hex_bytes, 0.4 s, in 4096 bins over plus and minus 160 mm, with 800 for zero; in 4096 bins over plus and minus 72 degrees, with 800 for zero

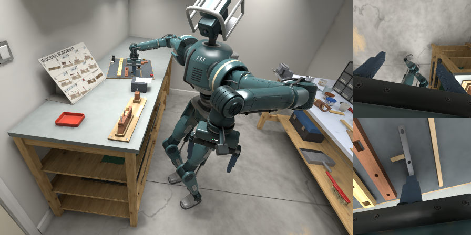R -291 659 1504, -1 100 -1, 99 1 11, 0. L 143 422 377, 1 100 0, -94 1 34, 110. Base. Camera 690, 6 58 81, 99 -10 0

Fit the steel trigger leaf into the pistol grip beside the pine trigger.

7F67C1847800800800FFB800800800800800800000800800800
